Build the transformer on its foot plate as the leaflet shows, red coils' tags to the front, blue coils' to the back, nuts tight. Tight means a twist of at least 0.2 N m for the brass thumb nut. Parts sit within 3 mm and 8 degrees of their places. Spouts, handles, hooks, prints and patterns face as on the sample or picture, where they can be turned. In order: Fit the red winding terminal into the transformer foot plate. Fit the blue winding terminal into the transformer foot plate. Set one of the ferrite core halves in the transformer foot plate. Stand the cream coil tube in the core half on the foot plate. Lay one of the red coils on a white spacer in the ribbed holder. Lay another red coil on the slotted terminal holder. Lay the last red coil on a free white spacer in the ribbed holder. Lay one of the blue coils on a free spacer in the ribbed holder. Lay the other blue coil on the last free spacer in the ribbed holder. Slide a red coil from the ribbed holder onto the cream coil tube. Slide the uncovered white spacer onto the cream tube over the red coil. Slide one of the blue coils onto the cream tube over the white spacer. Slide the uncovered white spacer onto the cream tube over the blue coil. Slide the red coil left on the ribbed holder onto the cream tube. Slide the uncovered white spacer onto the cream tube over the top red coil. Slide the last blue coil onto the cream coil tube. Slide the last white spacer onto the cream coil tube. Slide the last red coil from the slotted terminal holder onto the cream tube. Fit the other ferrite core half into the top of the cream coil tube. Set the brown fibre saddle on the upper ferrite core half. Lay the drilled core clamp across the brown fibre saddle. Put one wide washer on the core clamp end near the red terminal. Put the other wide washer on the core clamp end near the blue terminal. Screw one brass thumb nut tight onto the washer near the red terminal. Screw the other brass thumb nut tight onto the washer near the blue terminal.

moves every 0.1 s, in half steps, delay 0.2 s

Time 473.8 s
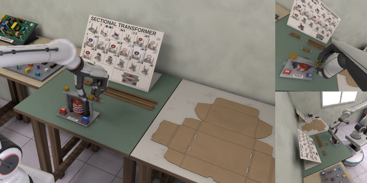C536 R458690505500600499561501579032t521540676i534593678m509593677r486557594l470555585e381602397

R502498501502462501500
R502500501502458501500
R502500501501456503500
R502498501501456503500
R502498501503454503500
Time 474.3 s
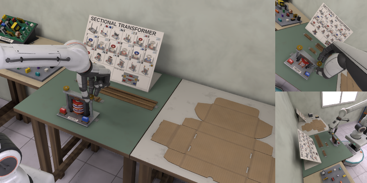C536 R458690505501600499525501597032t521540676i534593678m509593677r486557594l470555585e382601404

R503500499501448503500
R503500499501436503500
R502500501501430503500
R502500501499424502500
R502500501499414502500
